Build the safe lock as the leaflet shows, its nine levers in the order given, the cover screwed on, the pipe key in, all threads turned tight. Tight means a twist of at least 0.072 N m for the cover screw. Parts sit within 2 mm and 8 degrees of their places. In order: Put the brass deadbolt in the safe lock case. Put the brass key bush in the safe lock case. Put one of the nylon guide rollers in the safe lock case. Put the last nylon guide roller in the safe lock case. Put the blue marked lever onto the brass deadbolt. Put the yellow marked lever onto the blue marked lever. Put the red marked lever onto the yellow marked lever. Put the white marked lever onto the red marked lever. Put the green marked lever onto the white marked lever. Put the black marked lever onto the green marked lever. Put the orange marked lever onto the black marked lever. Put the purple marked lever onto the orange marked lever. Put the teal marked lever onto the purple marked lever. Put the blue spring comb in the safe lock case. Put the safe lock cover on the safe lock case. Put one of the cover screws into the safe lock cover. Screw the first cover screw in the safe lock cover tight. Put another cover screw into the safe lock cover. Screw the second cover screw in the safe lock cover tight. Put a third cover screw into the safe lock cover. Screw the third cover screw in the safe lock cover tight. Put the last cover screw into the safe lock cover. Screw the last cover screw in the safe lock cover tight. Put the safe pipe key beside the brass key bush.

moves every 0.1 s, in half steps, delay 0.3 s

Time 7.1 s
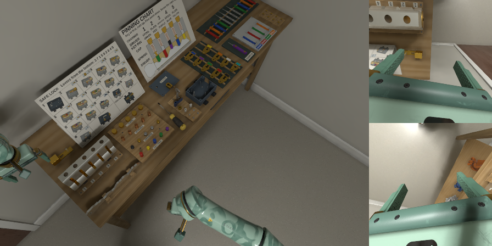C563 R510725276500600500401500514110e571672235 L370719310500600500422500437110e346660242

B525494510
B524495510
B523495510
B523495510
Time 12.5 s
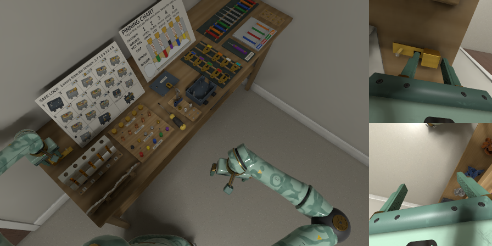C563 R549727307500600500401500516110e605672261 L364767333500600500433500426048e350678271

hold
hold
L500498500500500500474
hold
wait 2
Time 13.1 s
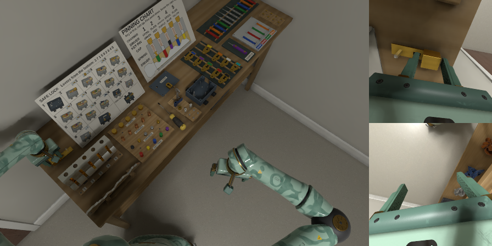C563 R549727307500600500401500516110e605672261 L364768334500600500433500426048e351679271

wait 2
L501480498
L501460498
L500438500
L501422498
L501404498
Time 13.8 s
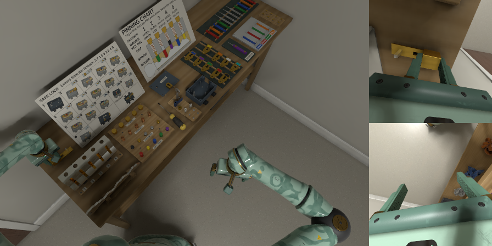C563 R549727307500600500401500516110e605672261 L364767333500600499433499426036e350678271

L505396498500500500500
L522394496
L542398493502500501500
L565414490e501462498
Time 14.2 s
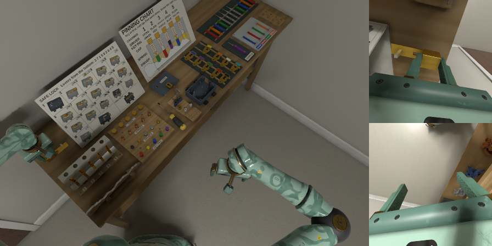C563 R549727307500600500401500516110e605672261 L364751333500600500433500426036e347672267

L585432487503500499500e507462508
L600450484
L607464483501506498500
L605476482502532501500
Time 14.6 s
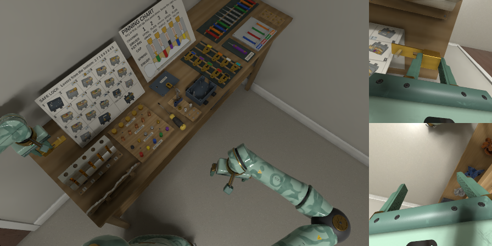C563 R549727307500600500401500516110e605672261 L372731332499600501433501426036e346665265

L603484483502562501500
L598492483501586503500
L598496483503600504500
L595498483503606504500
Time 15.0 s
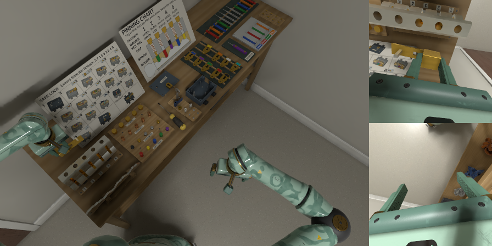C563 R549727307500600500401500516110e605672261 L393723329499600503426501433036e350660270

L594496485503608504500
L594496485502606505500
L593498484502604505500
L594498483502604505500
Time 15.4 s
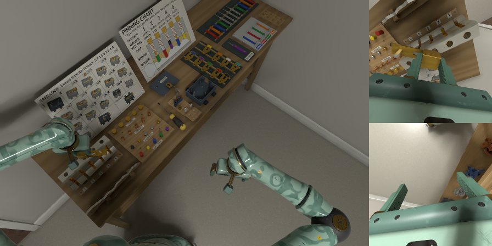C563 R549727307500600500401500516110e605672261 L414722326499600505400499496036e357660279

L594498483502606505500
L593496484502606505500
L593496484502604505500
L593498484502604508500
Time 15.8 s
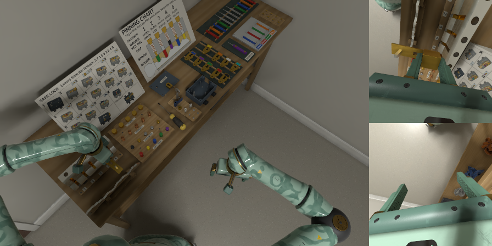C563 R549727307500600500401500516110e605672261 L434722323499600506426495567036e368662289

L593498484502604508500
L593498484502604508500
L594500483502606508500
L591504483502606508500
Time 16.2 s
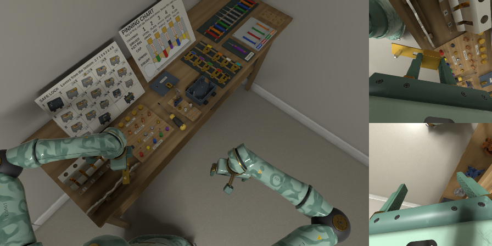C563 R549727307500600500401500516110e605672261 L453722319499600507496493600036e384665298

L588512484502602508500e582548513
L578528486502600508500
L566542488501594507500
L541546492501578507500
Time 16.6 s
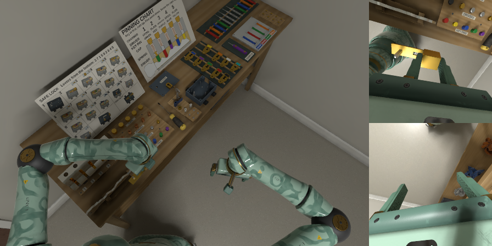C563 R549727307500600500401500516110e605672261 L473723316499600509567494574036e402671303

L521546495502560505500
L505530498503536504500
hold
hold
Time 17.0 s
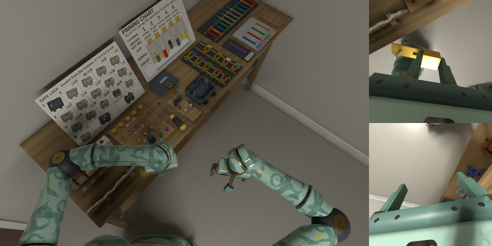C563 R549727307500600500401500516110e605672261 L487731314500600509599499515036e415683304

hold
hold
hold
L498498499
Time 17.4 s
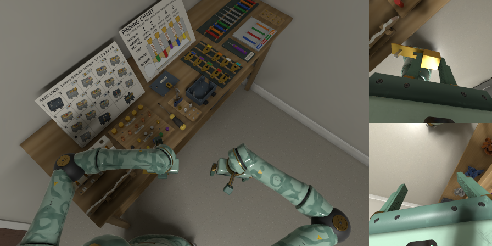C563 R549727307500600500401500516110e605672261 L488735314500599510600500499036e416688303

hold
L498498499
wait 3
B501499501
B502496503
B504492505
B506487508
B508482512
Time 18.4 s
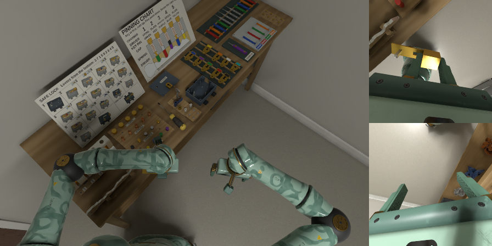C563 R549727307500600500401500516110e605672261 L488735314500599510600500499036e416688303

B510478515
B513474517
B515470520
B517466523
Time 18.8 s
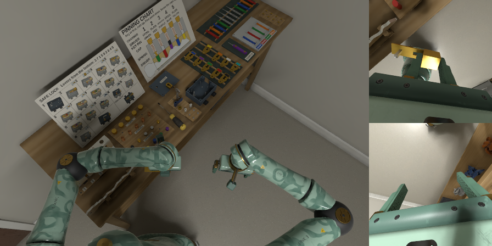C563 R552727311500600500401500514110e609672266 L491735317500599510600500502036e419688304

B519462526
B521458528
B522455530
B524452532
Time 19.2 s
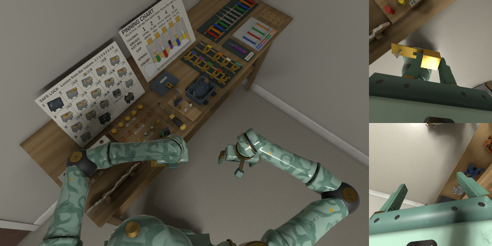C563 R559727322500600500400500508110e618672280 L497735324499599510600500507036e427688307

B526449535
B527447536
B528444538
B530442539
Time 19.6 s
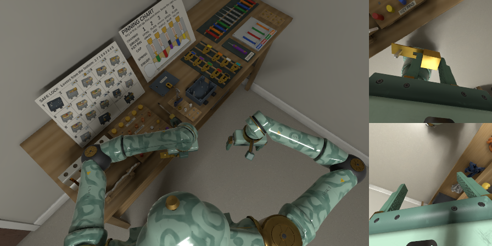C563 R567727339500600500400500499110e631672302 L506735335498599510599500516036e437688312

B531440540
B532438542
B532438542
B532437542
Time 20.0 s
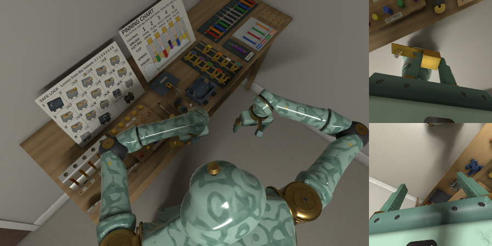C563 R576727360500600500401500488110e643672331 L516735349497599510596500527036e450688319

B532437543
B533436543
B533436543
B533437543
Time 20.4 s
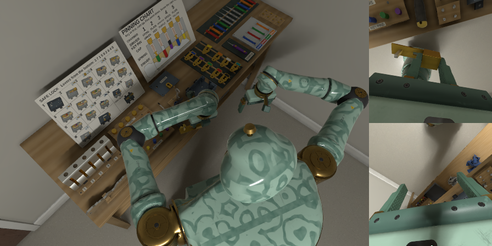C563 R584727386500600500403500476110e653672365 L525735368496599509592500539036e463688329

B532437543
B531439541
B531440540
B530442539
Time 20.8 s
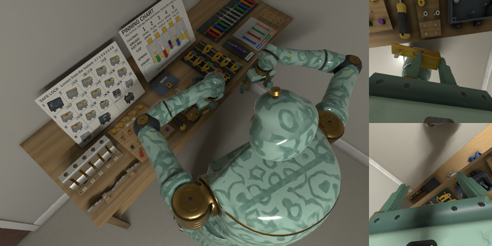C563 R587727413500600500407500463110e659672401 L531735387495599509586500550036e475688341

B528444538
B527446537
B526449534
B525451533
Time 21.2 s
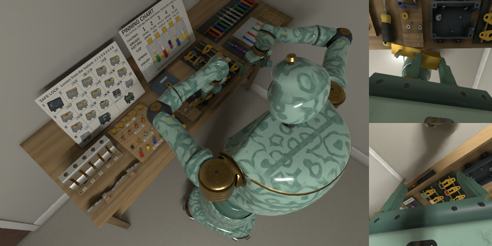C563 R588727439500600500412500453110e661672435 L536735406494599508580500560036e485688354

B523455530
B521457529
B519461526
B517465523
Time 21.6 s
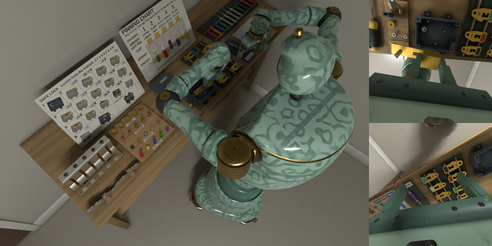C563 R586727460500600500417500444110e658672465 L537735423493599507573500568036e493688365

B515469520
B513473518
B511477516
B509481513
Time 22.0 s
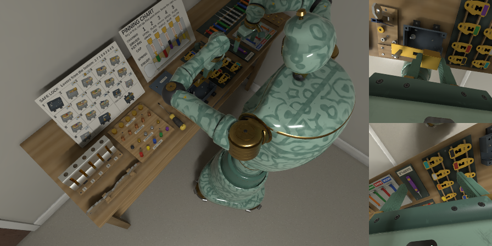C563 R583727477500600500422500437110e655672487 L537735436492599507567500574036e497688375

B507486509
B505491506
B502496503
hold
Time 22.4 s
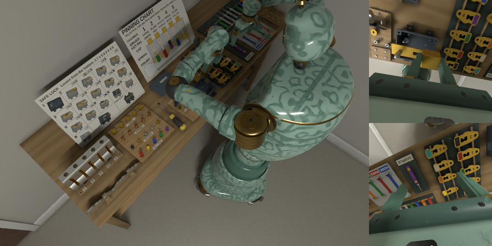C563 R580727486500600500425500434110e652672500 L537735443492599506564500577036e500688380

hold
hold
hold
L510504503
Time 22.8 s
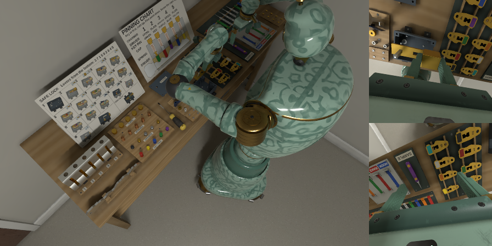C563 R580727489500600500426500433110e651672503 L536735445492599506563500578036e500688382

L518514505
L518538505500502500500
L514560503
L509570500
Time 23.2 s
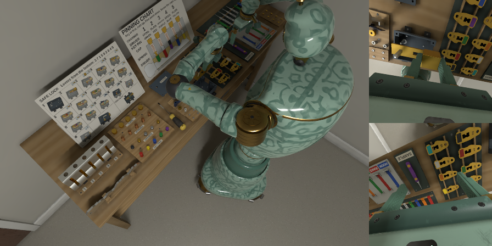C563 R580727489500600500426500433110e651672503 L537736445492599506563500578036e501688382

L504564500
L503550499
L501534498500502500500
L501518498
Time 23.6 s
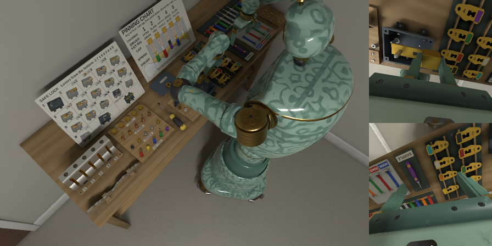C563 R580727489500600500426500433110e651672503 L540747446492600506564500577036e504696383

hold
hold
hold
hold
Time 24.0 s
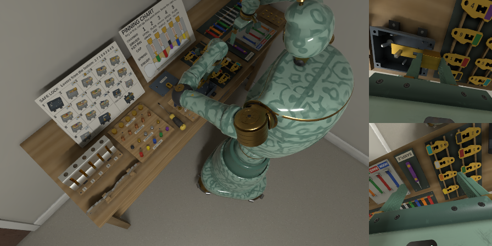C563 R580727489500600500426500433110e651672503 L540756446492600506564500577036e506702381

L500500500502498501500
L500502500504498502500
L501500498
hold
hold
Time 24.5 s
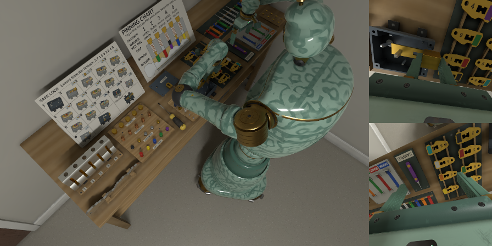C563 R580727489500600500426500433110e651672503 L540756446492599507564500577036e506702381

hold
L501500498
L501502498
L501504498
L501504498
L504504497
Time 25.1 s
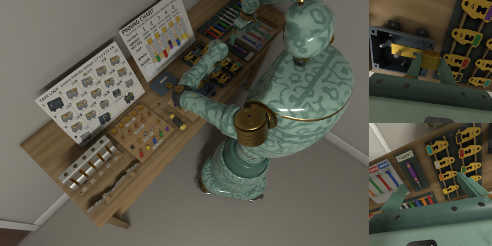C563 R580727489500600500426500433110e651672503 L540756446492599508564499577036e506703381

L504502497498502499500
L504500497496502495500
L500502500493500492500
hold
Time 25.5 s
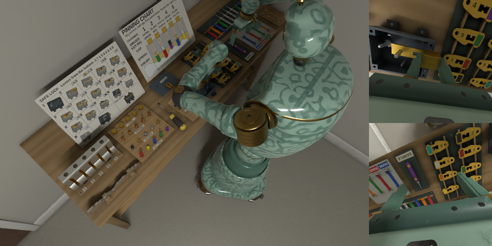C563 R580727489500600500426500433110e651672503 L540758446492599508564499577036e506704381

hold
hold
hold
L498510499496500495500
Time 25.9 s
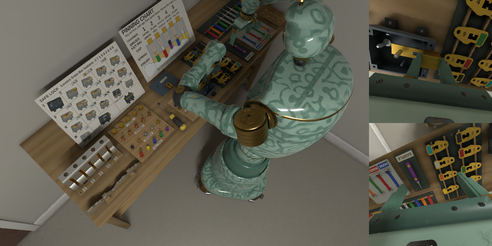C563 R580727489500600500426500433110e651672503 L540759446496600504564500577036e507704381

L498522499493500492500
L500528500494500494500
L500526500
L501520498
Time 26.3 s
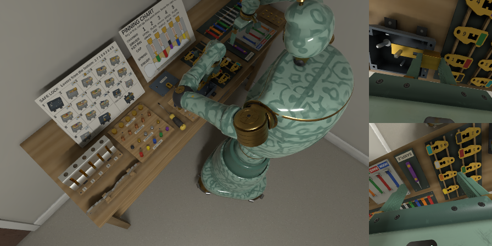C563 R580727489500600500426500433110e651672503 L540760446497600503564500577036e507704381

L501514498
hold
hold
hold
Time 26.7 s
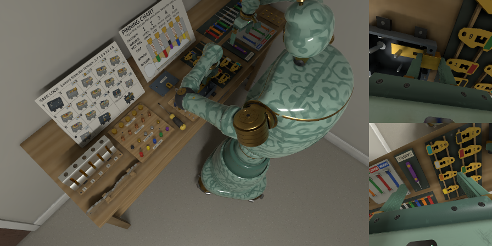C563 R580727489500600500426500433110e651672503 L540766446500600500564500577036e509708381

L500500500500500500510
L500500500500500500507
hold
L501500498
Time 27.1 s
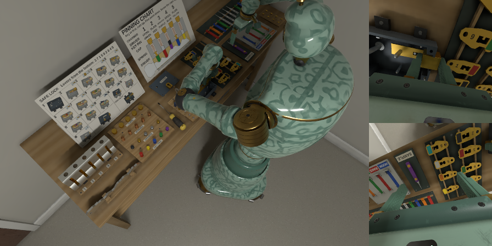C563 R580727489500600500426500433110e651672503 L540766446499600500564500577037e509708381

L501490498
L501474498e496494500
L494460494
L488454484
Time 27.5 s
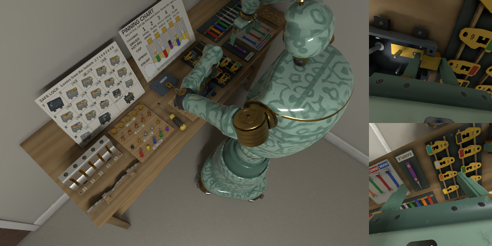C563 R580727489500600500426500433110e651672503 L540767446499600500564500577043e509708381

L471458466
L451476444
L436492429
L433500423
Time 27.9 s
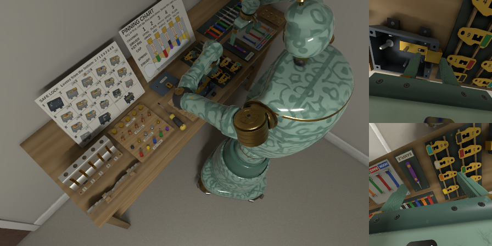C563 R580727489500600500426500433110e651672503 L538758444499600501564500577043e506705380

L430502419
L431502417
L432500420498502499500
L435500424e477500412
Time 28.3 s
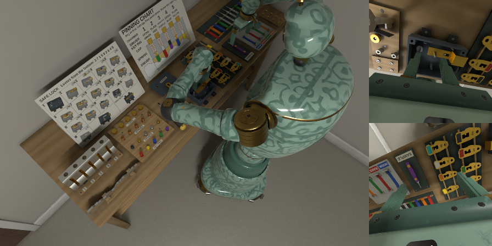C563 R580727489500600500426500433110e651672503 L527756431499600501564500577043e496703366

L441506432
L449514443
L464522458
L479528472
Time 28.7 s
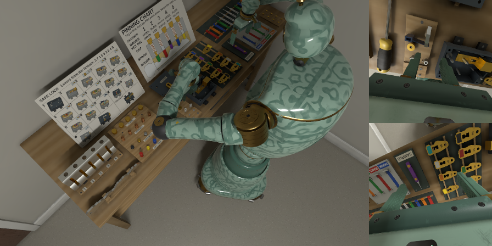C563 R580727489500600500426500433110e651672503 L511757413500600501565499576043e488702346

L491526488
L496514495
hold
hold
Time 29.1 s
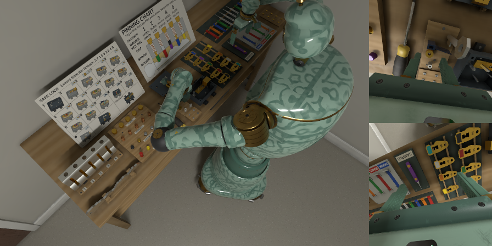C563 R580727488500600500426500433110e651672503 L504761405500600500565500576043e488704335

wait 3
L502498501
hold
L502498501
hold
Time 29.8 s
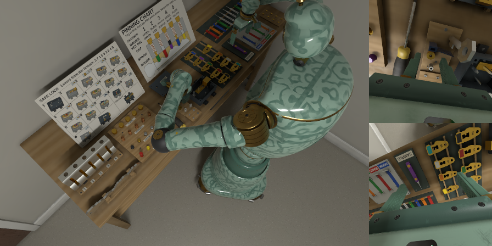C563 R580727489500600500426500433110e651672503 L504763405500600500565500576043e488705334

hold
L501512498498500499488
L501522498
L501524498
L500518500
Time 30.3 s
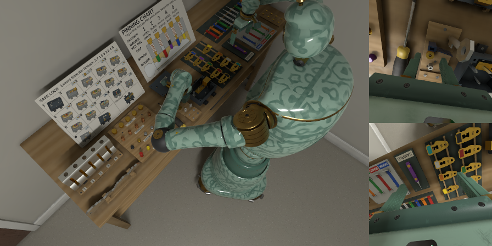C563 R580727489500600500426500433110e651672503 L504763405500600500565500576043e488705335

L500512500
L500506500
hold
hold
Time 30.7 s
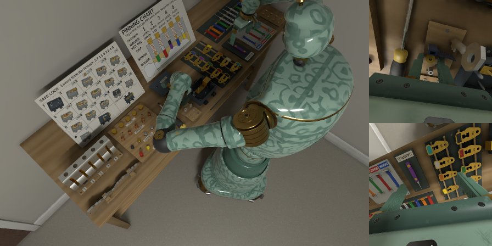C563 R580727489500600500426500433110e651672503 L504767405501600499565500576031e489707335

L501500498
hold
hold
hold
L502500501500500500483
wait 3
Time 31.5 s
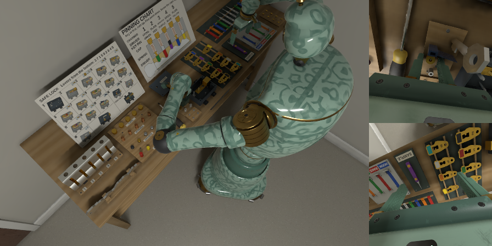C563 R580727489500600500426500433110e651672503 L504768405500600499565500576031e490708334

hold
hold
hold
hold
L501490498
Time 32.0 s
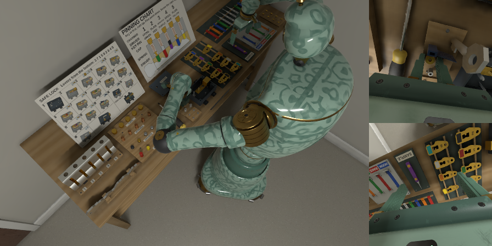C563 R580727489500600500426500433110e651672503 L504768405500600499565500576019e490708335

L501476498
L507460504
L517450511
L537452524
L560464537500500500500
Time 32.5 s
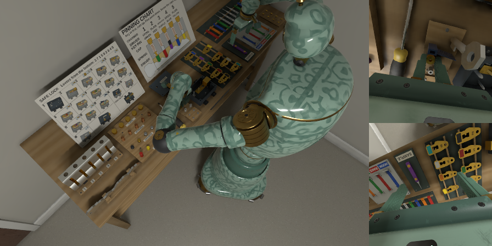C563 R580727489500600500426500433110e651672503 L504766405500600500565500576019e489707335

L576478548
L583490552
L582496551
L576498548e531510574
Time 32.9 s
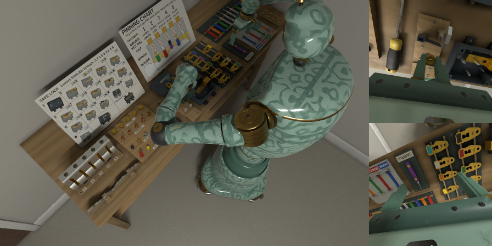C563 R580727488500600500426500433110e651672503 L512757410500600500565500576019e488702342

L564504541
L554512534
L541520525
L524526515
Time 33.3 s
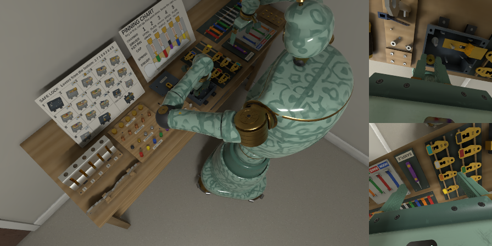C563 R580727489500600500426500433110e651672503 L529755421500600499565501576019e492703359

L511522506
hold
hold
hold
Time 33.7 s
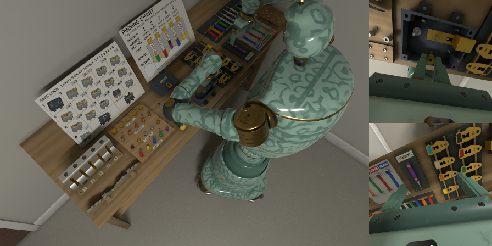C563 R580727489500600500426500433110e651672503 L537759427500600499565501576019e497706366

L500504500
L500508500
L500510500
L501512498
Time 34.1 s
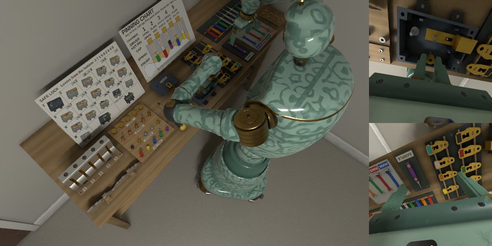C563 R580727489500600500426500433110e651672503 L538761427500600500565500576019e498707366

L501518498
L500522500
L500522500
L500520500
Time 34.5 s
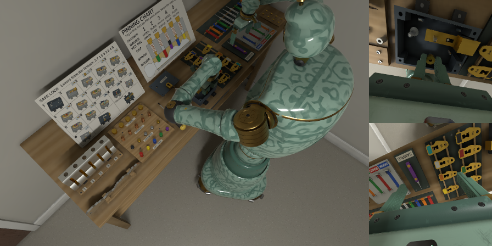C563 R580727489500600500426500433110e651672503 L538764427500600500565500576019e499708366

L500514500
L501508498
hold
L500500500
